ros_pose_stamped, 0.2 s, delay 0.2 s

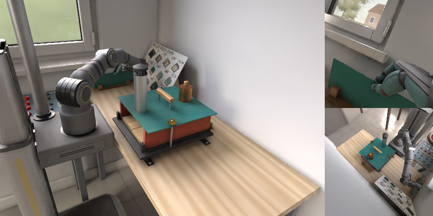R 384 499 105, -50 39 -77, -5 88 48, 0, tips 12 32 104, 16 44 106, 3 43 104. Base. Camera -41 -829 601, 45 75 -48, 87 -50 4
pose: {position: {x: 0.3838, y: 0.4992, z: 0.1052}, orientation: {x: 0.089, y: -0.937, z: -0.234, w: 0.243}}
gripper: {position: 0.0000}
thumb: {thumb_x: 0.0123, thumb_y: 0.0323, thumb_z: 0.1042}
index: {index_x: 0.0156, index_y: 0.0436, index_z: 0.1058}
middle: {middle_x: 0.0030, middle_y: 0.0429, middle_z: 0.1039}
base: {forward: 0.0000, left: 0.0000, turn_left: 0.000}

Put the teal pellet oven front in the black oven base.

pose: {position: {x: 0.3848, y: 0.4875, z: 0.1058}, orientation: {x: 0.089, y: -0.937, z: -0.234, w: 0.243}}
thumb: {thumb_x: 0.0144, thumb_y: 0.0465, thumb_z: 0.0986}
index: {index_x: 0.0166, index_y: 0.0322, index_z: 0.1013}
middle: {middle_x: 0.0033, middle_y: 0.0411, middle_z: 0.1030}
base: {forward: -0.0001, left: 0.0001, turn_left: 0.000}
